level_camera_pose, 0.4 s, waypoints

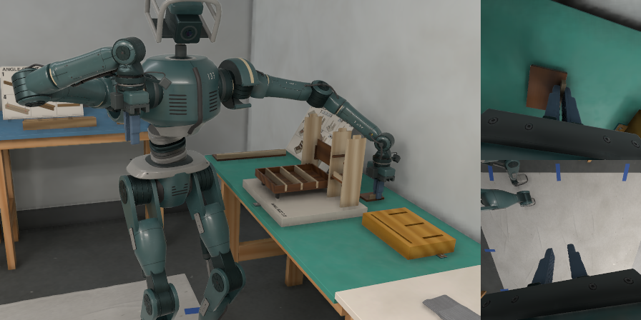R -252 355 1192, 0 100 0, 55 0 -84, 24. L 542 722 1771, 0 100 0, 38 0 -92, 6. Base. Camera 744, 1 32 95, 100 -3 0
R437589548500600500555500416024 L636680693500600500538500408006 B500500500

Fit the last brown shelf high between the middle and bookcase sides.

L621648707500600500493500400000
